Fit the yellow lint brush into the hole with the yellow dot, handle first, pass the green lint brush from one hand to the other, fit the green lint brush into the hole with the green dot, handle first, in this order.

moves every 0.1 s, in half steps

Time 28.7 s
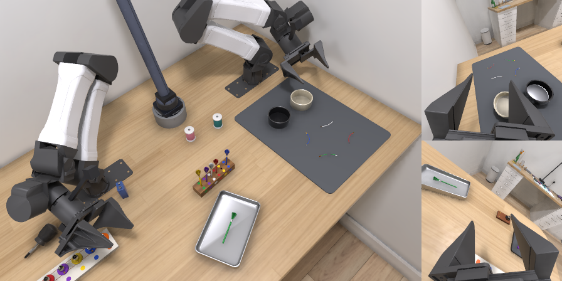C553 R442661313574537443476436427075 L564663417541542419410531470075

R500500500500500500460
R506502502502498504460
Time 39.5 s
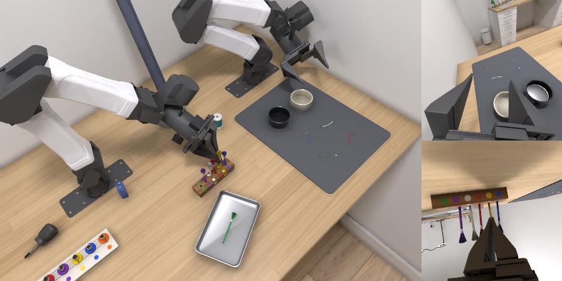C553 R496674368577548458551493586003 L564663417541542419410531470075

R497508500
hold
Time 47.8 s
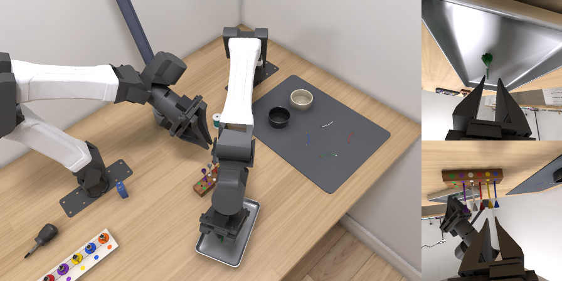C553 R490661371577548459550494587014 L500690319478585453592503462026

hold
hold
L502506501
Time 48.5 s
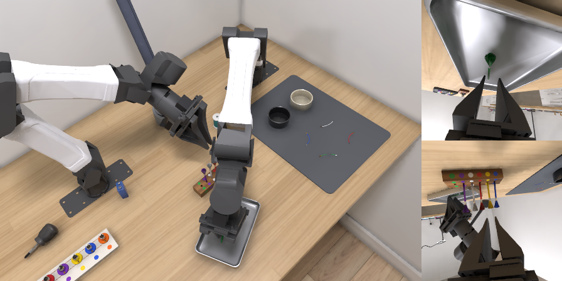C553 R490661371577548459550494587014 L499689319480586453594503466026

L485510508501484498500
L488512508
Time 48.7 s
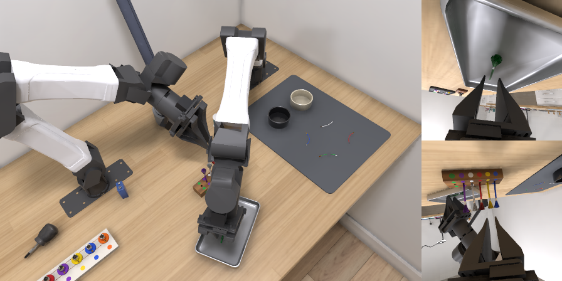C553 R490661371577548459550494587014 L498689319483586451596503470026

L491514508503494500500
L492516509
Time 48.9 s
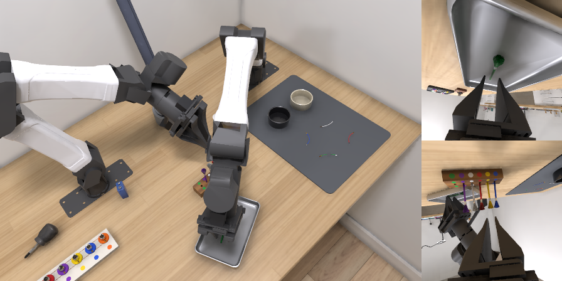C553 R490661371577548459550494587014 L498690319483585451596503472026

hold
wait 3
L492514509504502501474
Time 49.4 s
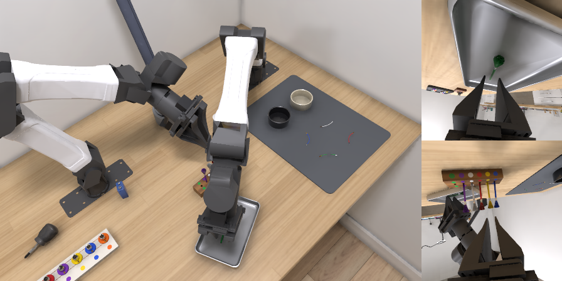C553 R490661371577548459550494587014 L498690319483585451596503472026

hold
hold
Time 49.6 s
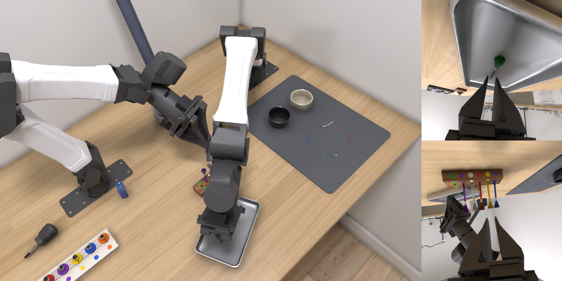C553 R490661371577548459550494587014 L498690319483585451596503472004

hold
hold
hold
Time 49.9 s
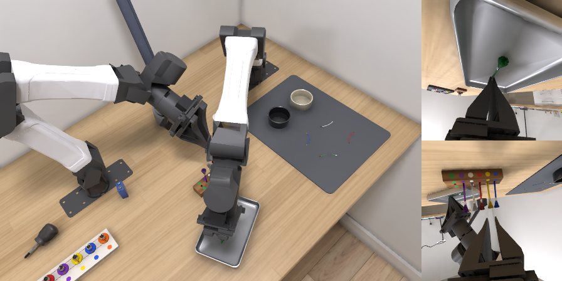C553 R490661371577548459550494587014 L498690319483585451596503472002

L494506508
L495496506503500500500
L495478506
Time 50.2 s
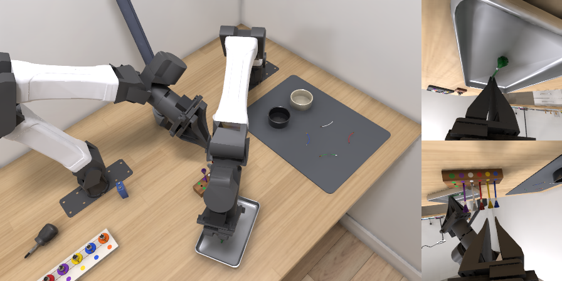C553 R490661371577548459550494587014 L498689319483586451596503472002

L493460505
L493440502
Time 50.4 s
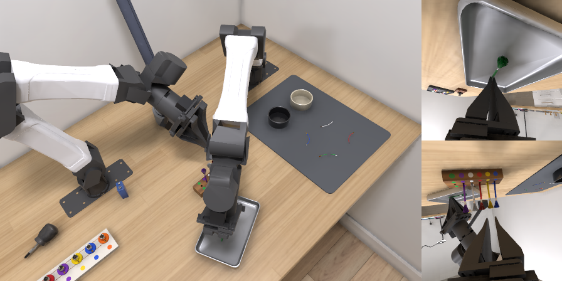C553 R490661371577548459550494587014 L498688320483586452596503472002

L494430500
L494434500
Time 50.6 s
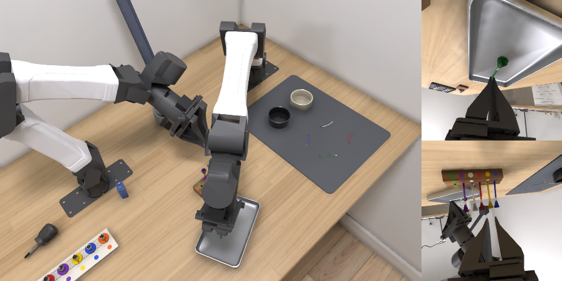C553 R490661371577548459550494587014 L498683320483587453596503472002

L494448500
L496468499
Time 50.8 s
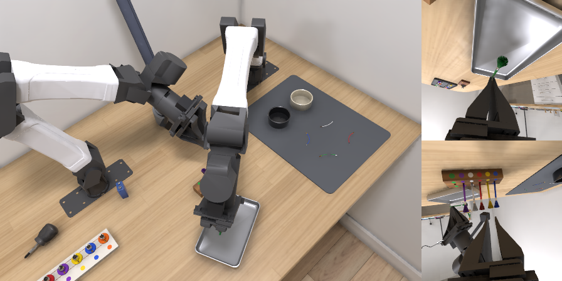C553 R490661371577548459550494587014 L498679320483586452596503472002

hold
hold
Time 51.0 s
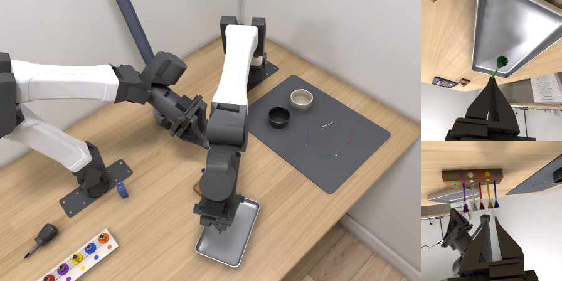C553 R490661371577548459550494587014 L498678320483586453596503472002

hold
hold
R492488506497496500510 L496484507503496505500
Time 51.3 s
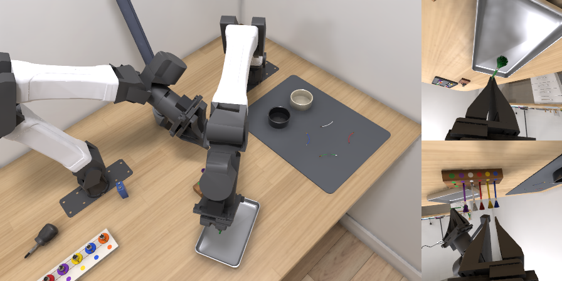C553 R490661371577548459550494587014 L498677320483586452596503472002

R480478514493490502500 L495478519508492512500
R458464525483478504500 L484470541518486523500
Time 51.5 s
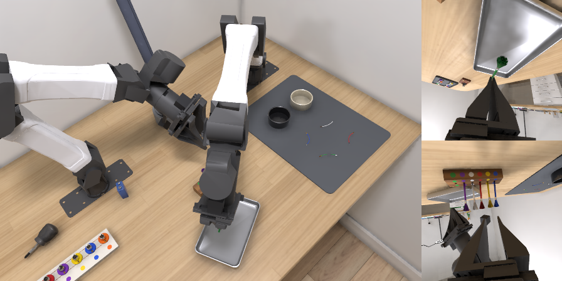C553 R489660371578548459549495587024 L498677321483587453596505474002

R438452534476468506500 L478466560524478531500
R418440535468458510500 L475458576533470538500
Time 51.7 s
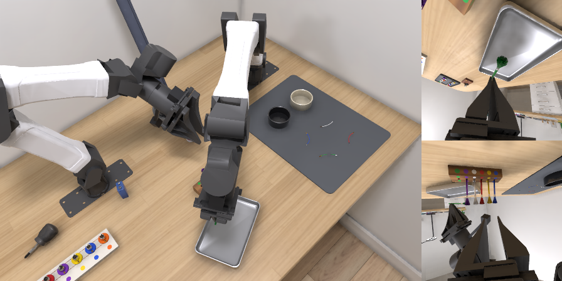C553 R486657374580547462543500590024 L496675325478588458597513478002

R408432532464454509500 L473454585539464541500
R414430519462454507500 L471454588543462542500
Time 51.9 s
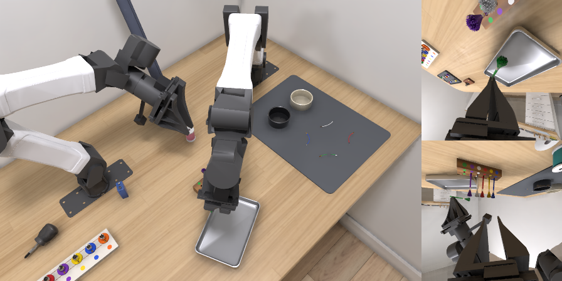C553 R476651378583546470527513595024 L493671333470589466595529492002

R430436509465456504500 L469456589546462541500
R456450500472466502500 L466454587546462541500
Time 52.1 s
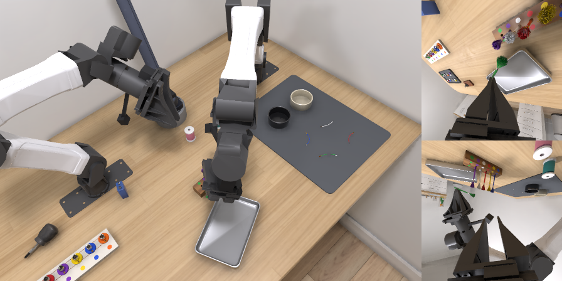C553 R471647379586545475517521596024 L491668339465589472593538503002

R480466496480476502500 L468454585547460540500
R500484494487486502500 L469454581547460537500
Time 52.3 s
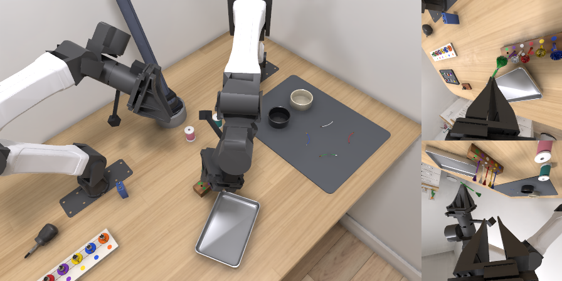C553 R468643379587544480507528596024 L489665346456588480586547519002

R508494496 L471456578550460534500
R511498499 L473458572551460533500
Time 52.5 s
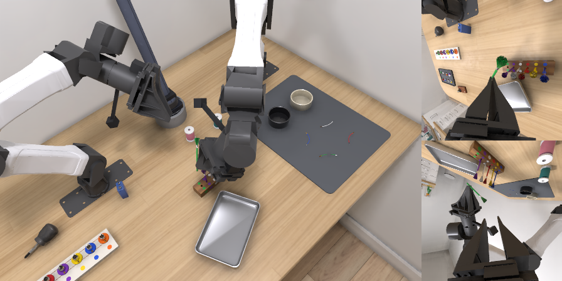C553 R468642378588544482503532595024 L485660355447584489575552540002

L476462569553462534500
L479464566554462532500
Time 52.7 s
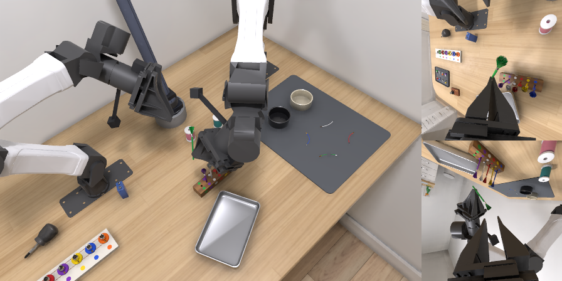C553 R469641378588544482503532595024 L483657361440580495565551557002

L481468560554462529500
L483470551551464527500
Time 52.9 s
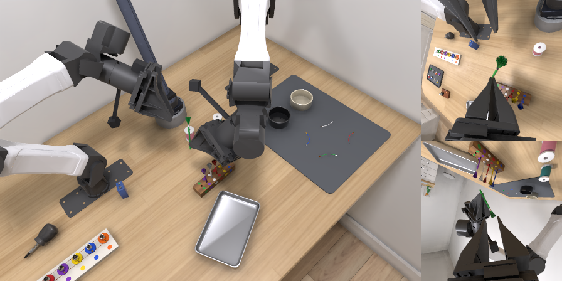C553 R469641378588544482503532595024 L482655366434575501553546571002

L485474542546468523500
L489480532536474520500
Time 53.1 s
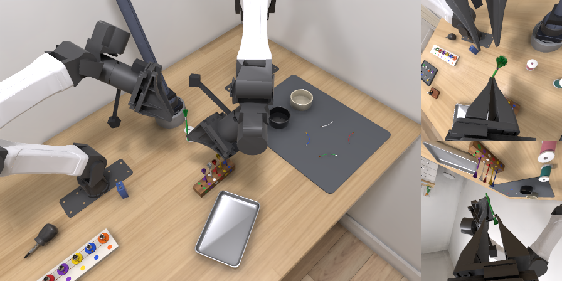C553 R469641378588544482503532595024 L480653370428569505543539582002

L492488522525482513500
L495492512514490509500
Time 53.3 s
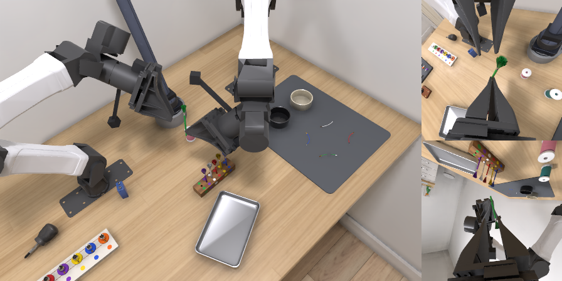C553 R469641378588544482503532595024 L479652372425566506536533587002

hold
hold
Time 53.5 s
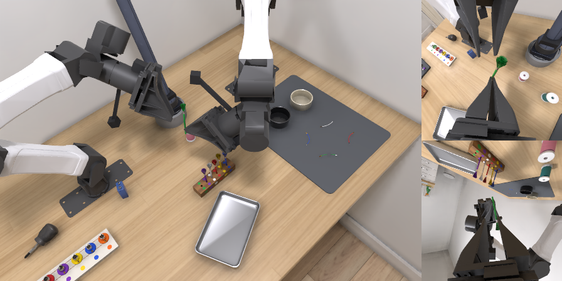C553 R469641378588544482503532595024 L479652373424565507534531589002

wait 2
R504506501
R508510499500498497500
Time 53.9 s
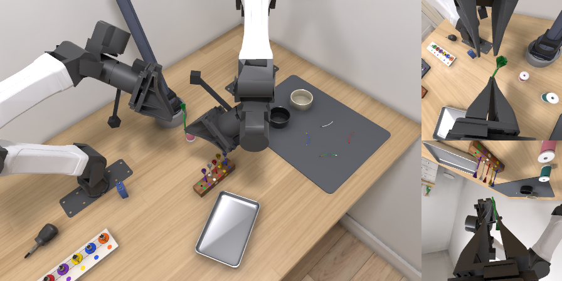C553 R469641378588544482503532595024 L479652373424565507534531589002

R517516501
R523520501498498496500
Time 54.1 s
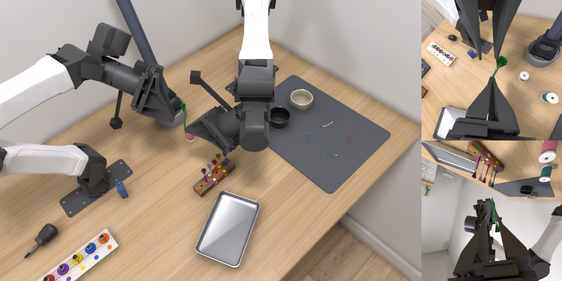C553 R470643378589543483502532595024 L479652373424565507534531589002

R527518502498498496500
R524514502
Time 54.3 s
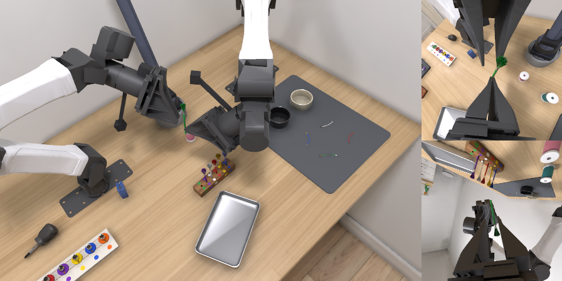C553 R472644378589542483503533594024 L479652373424565507534531589002

R521510502
R514506502
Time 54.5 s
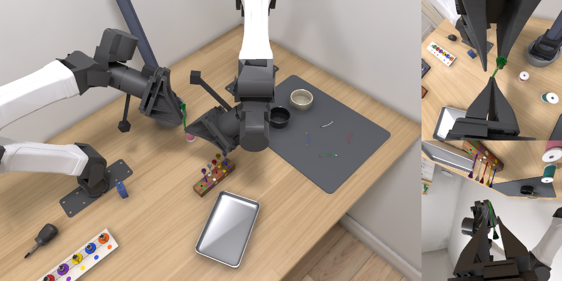C553 R474645379590541483502533594024 L479652373424565507534531589002

R509504502
hold
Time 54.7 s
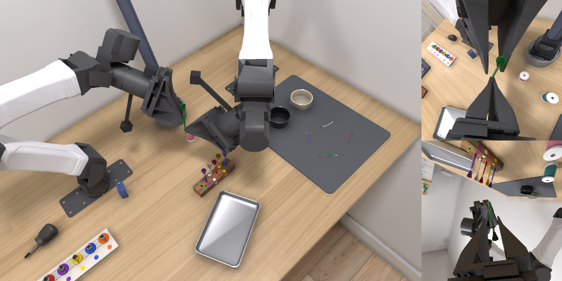C553 R475645379590541483502533594024 L479652373424565507534531589002

hold
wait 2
R500504500499498502476
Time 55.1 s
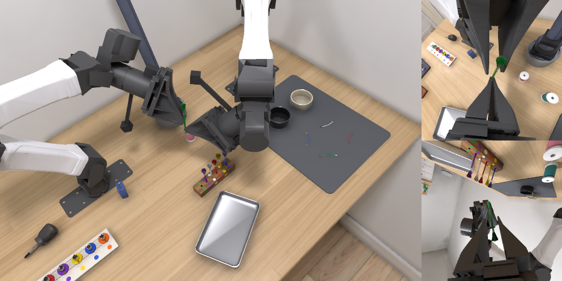C553 R475645379590541483502533594024 L479652373424565507534531589002

hold
hold
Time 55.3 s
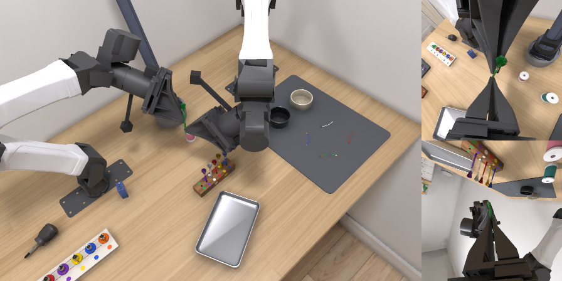C553 R475645379589541483502534594003 L479652373424565507534531589002

R502502501
hold
hold
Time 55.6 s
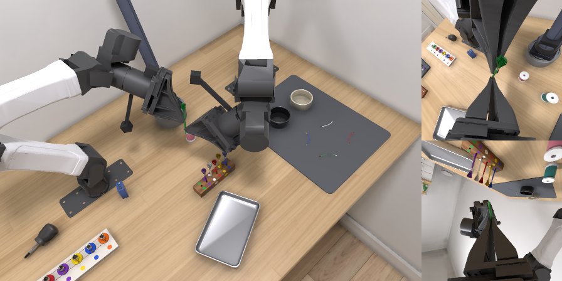C553 R475645379589541483502534594003 L479652373424565507534531589002

L501496498499498502522
hold
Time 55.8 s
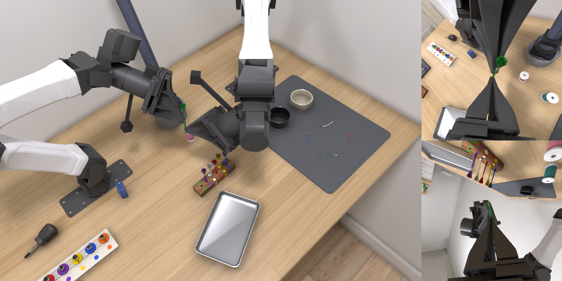C553 R475645379589541483502534594003 L479652373424565507534531589002

hold
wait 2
L504494498
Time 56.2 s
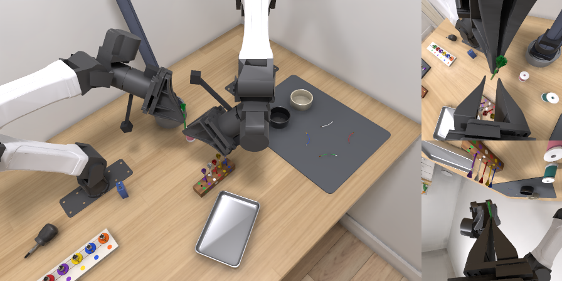C553 R475645379589541483502534594003 L479652373424565507534531589024

L511490496
L524488494499496502500
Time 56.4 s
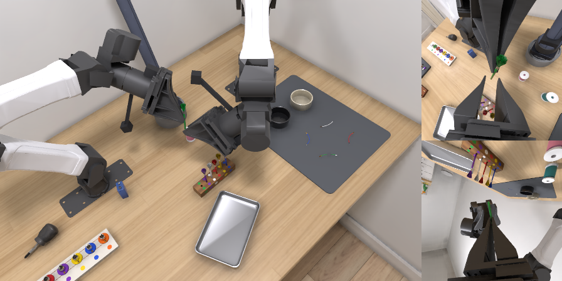C553 R475645379589541483502534594003 L480652373424565507534531589024

R500504500502502501500 L539484491493496499500
R500504497502504501500 L556484490487496497500
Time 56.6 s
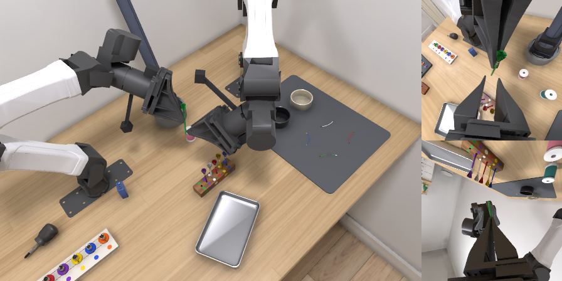C553 R475645379589541483502533594003 L483651372424565505533532589024

R502510488506512500500 L569488493478498489500
R503518481511522499500 L578498500467502480500
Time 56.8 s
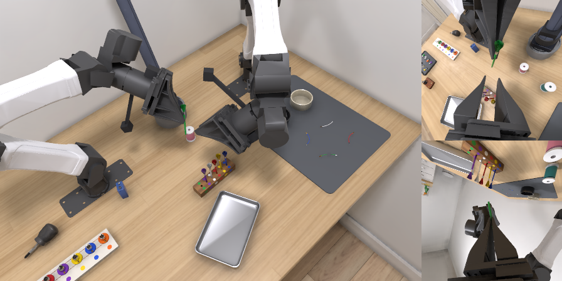C553 R475646378589542482504532595003 L488650371425566501533536588024

R503530471518536497500 L587510508458508470500
R505540463524550497500 L594522516451512462500
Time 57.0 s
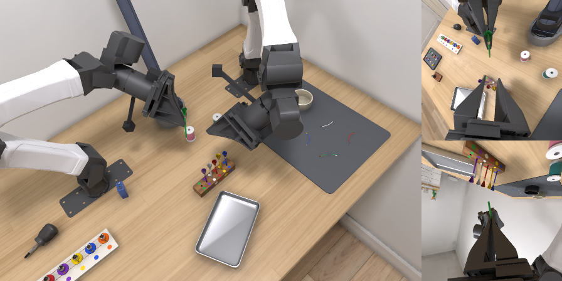C553 R476648376587542476513527595003 L495651371431572493537543582024

R505544454529560493500 L601530520449514455500
R503544450530566489500 L605534521450514447500
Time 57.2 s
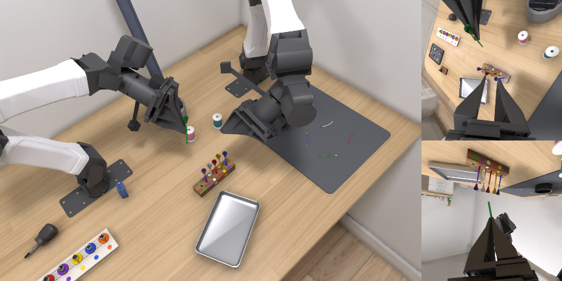C553 R476650374584543468525521595003 L501652372437577486543549576024

R503542447527566483500 L610532522451514443500
R503542447522564480500 L611530523457514440500
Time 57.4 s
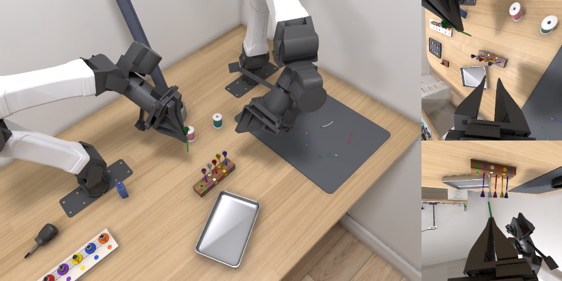C553 R476655369576544453548509587003 L513656374452584474557552563024

R506544450518556479500 L616524527459512437500
R509548455514546480500 L620522531465510433500
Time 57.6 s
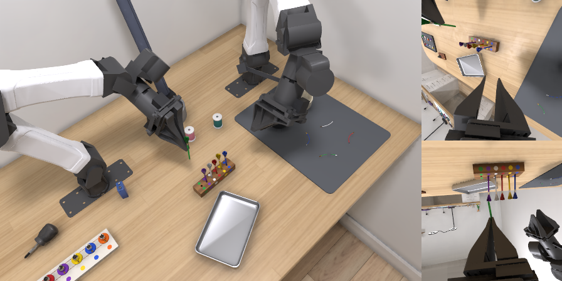C553 R477658366571543445560502580003 L520658375463587467566550557024

R514556462509532486500 L624518536469508432500
R517560470 L624514542476506430500
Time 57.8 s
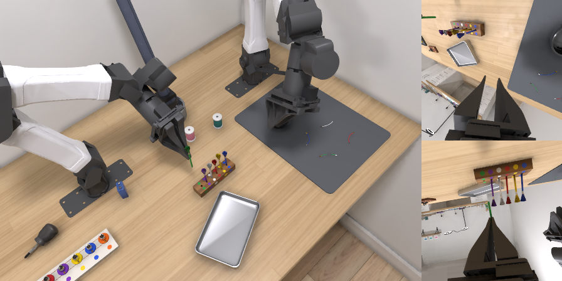C553 R478663361565542437571494570003 L533660378484588455579539548024

R519556474503508497500 L620508546480504431500
R521546476 L615500550486502433500
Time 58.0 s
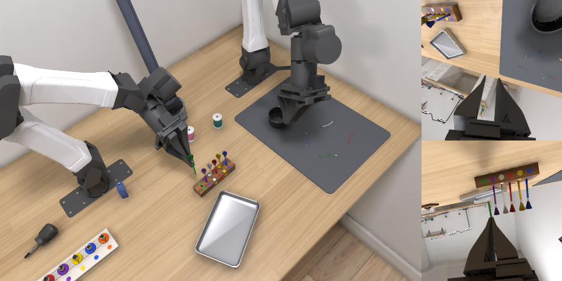C553 R479667360564542436573493568003 L541661380498587451584528545024

R521534478 L598496546490500444500
R517524480 L573494535494500458500
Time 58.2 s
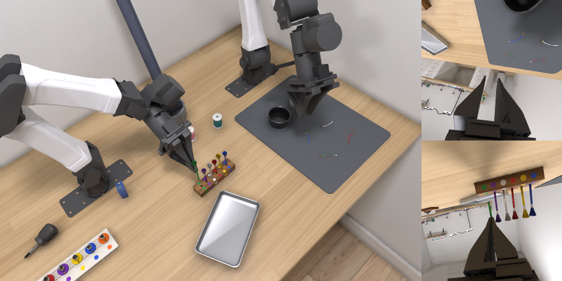C553 R481671357564542435573492567003 L553661385517582446589510544024

R513516485 L545496525498500472500
R508512491 L522498514
